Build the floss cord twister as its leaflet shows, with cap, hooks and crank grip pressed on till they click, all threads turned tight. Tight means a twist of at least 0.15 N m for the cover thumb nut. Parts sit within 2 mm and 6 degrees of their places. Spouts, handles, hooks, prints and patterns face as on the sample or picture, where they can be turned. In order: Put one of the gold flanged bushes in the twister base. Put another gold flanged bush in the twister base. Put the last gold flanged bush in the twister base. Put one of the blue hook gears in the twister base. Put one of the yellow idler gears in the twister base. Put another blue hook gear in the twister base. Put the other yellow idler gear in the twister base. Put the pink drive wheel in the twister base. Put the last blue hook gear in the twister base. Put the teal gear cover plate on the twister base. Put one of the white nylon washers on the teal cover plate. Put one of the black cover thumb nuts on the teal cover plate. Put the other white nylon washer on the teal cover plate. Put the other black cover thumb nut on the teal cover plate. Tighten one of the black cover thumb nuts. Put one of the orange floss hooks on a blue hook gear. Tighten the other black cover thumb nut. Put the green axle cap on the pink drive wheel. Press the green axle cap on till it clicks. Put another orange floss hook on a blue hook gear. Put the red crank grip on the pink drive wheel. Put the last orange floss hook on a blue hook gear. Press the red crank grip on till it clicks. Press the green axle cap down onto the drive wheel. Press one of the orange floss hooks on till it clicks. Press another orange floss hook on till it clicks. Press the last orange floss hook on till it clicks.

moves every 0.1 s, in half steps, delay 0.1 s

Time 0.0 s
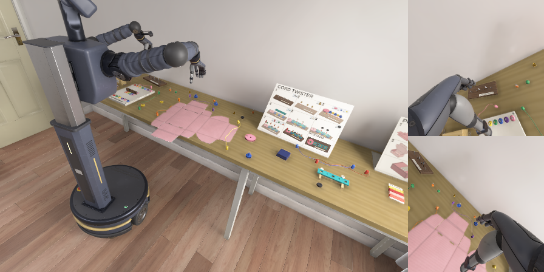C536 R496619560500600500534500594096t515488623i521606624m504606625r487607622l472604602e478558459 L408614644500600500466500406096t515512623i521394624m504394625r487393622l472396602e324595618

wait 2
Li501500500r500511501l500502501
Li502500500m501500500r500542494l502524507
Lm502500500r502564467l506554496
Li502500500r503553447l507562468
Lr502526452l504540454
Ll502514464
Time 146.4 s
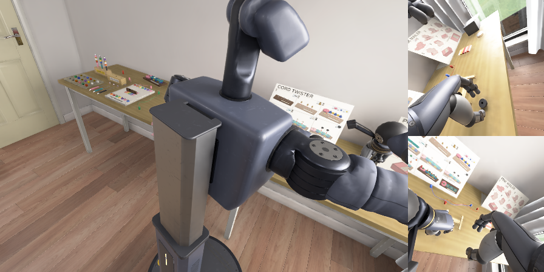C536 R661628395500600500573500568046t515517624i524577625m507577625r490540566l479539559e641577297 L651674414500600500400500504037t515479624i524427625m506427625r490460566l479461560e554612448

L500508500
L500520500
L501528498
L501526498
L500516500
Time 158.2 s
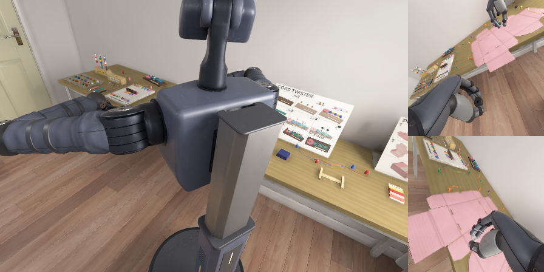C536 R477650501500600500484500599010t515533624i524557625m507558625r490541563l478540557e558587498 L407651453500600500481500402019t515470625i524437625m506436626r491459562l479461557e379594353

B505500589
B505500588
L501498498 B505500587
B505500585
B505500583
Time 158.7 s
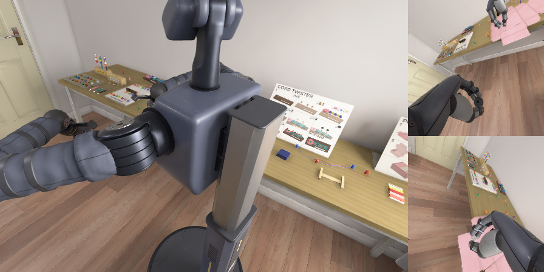C536 R436650484500600500454500589010t515533624i524557625m507558625r490541563l478540557e514587507 L385651416500600500513500401019t515470625i524437625m506436626r491459562l479461557e389594312

B505500581
B505500579
B505500576
B505500573
B504500571
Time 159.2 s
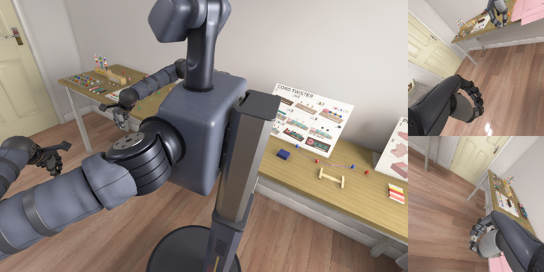C536 R405650459500600500430500572010t515533624i524557625m507558625r490541563l478540557e474587502 L375651379500600500541500409019t515470625i524437625m506436626r491459562l479461557e409594281

B504500568
B504500564
B504500560
L499500502 B503500557
R501500503 B503500553
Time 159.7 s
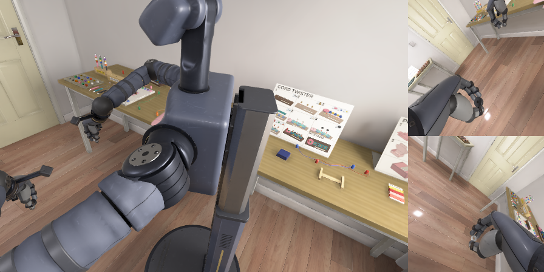C536 R386650432500600500416500554010t515533624i524557625m507558625r490541563l478540557e443587490 L376651347500600500561500421019t515470625i524437625m506436626r491459562l479461557e432594260

B503500549
L502498501 B503500545
B503500541
B503500537
L499500502 B502500532
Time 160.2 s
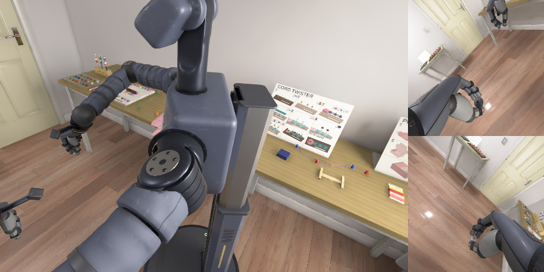C536 R377650411500600500408500539010t515533624i524557625m507558625r490541563l478540557e423587478 L380650326500600500573500432019t515470625i524437625m506436626r491459562l479461557e450594249

B502500528
B501500523
B501500519
R501500503 B501500514
L499500502 B501500509
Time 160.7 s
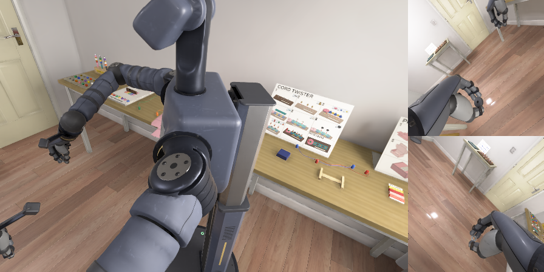C536 R374650400500600500405500532010t515533624i524557625m507558625r490541563l478540557e414587471 L384650316500600500578500438019t515470625i524437625m506436626r491459562l479461557e459594244

B500500504
B501500500
L502498501 B505500495
B510500490
B514500486
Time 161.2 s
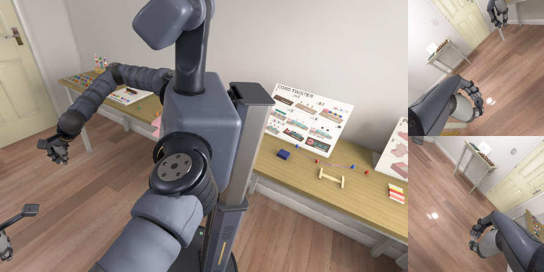C536 R373650401500600500405500532010t515533624i524557625m507558625r490541563l478540557e413587471 L382650317499600500578501437019t515470625i524437625m506436626r491459562l479461557e456594244

B518499482
B523499478
R499500502500502500500 L499500502 B528499475
B532499472
L497502501 B536499466
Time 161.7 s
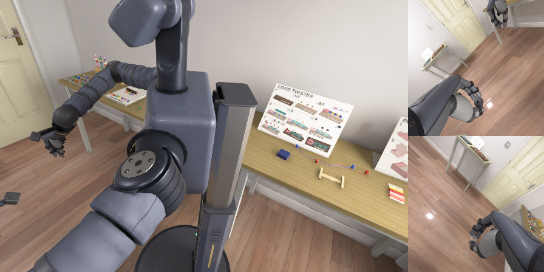C536 R363650413500600500409500542010t515533624i524557625m507558625r490541563l478540557e410587478 L364650328499600500572501431019t515470625i524437625m506436626r491459562l479461557e432594249

R499500502 B540499461
B544498456
L499500504500502500500 B548498451
B551497449
B554497446
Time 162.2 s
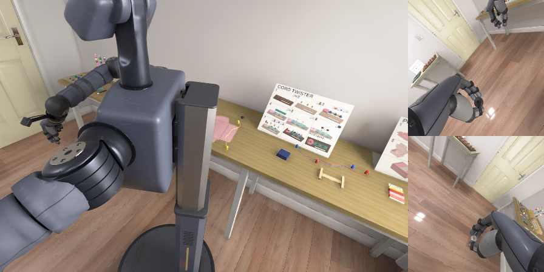C536 R347650436500600500417500556010t515533624i524557625m507558625r490541563l478540557e405587493 L334650352500600500558501419019t515470625i524437625m506436626r491459562l479461557e387594263

R499502502 B558497442
B561497440
B563496436
B566496433
B568495432
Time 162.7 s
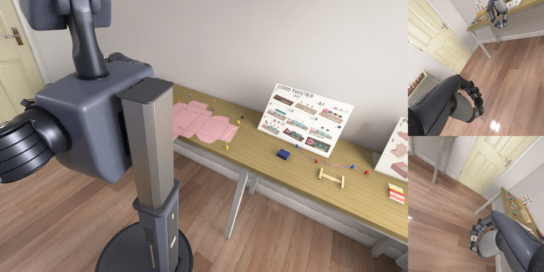C536 R333650471500600500433500574010t515533624i524557625m507558625r490541563l478540557e402587513 L301650392500600501538501408019t515470625i524437625m506436626r491459562l479461557e332594293

B570495430
B572495428
B574495428
B575494426
R501500503 B575494424
